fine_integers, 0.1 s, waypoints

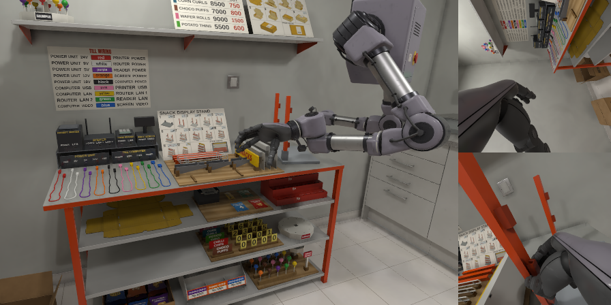R 491 -302 188, 57 61 -55, 73 -69 -2, 13, tips 16 30 124, 22 59 125, 5 59 124, -12 43 55, -28 40 51. L 235 435 275, 5 86 -51, -98 -6 -21, 96, tips 15 12 123, 26 -105 124, 5 -106 125, -16 -106 122, -40 -102 103. Base. Camera -248 1195 555, 58 -76 -29, -79 -61 2
49061,-30239,18790,-22738,-9633,-12080,1330,1558,3047,12387,2151,5893,12466,500,5861,12412,-1177,4273,5528,-2769,3994,5107,23510,43479,27478,-16944,14052,7340,9600,1505,1198,12309,2592,-10543,12444,500,-10620,12530,-1612,-10633,12168,-3973,-10203,10318,0,0,0

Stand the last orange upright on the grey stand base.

48972,-30107,17700,-22832,-9382,-11913,0,2058,7347,9987,1951,3793,11466,500,3862,11312,-1156,4193,5580,-2748,4001,5100,23431,43592,27545,-16967,14110,7286,9600,1503,1196,12309,2592,-10541,12444,500,-10617,12530,-1612,-10633,12168,-3972,-10202,10319,28,16,3
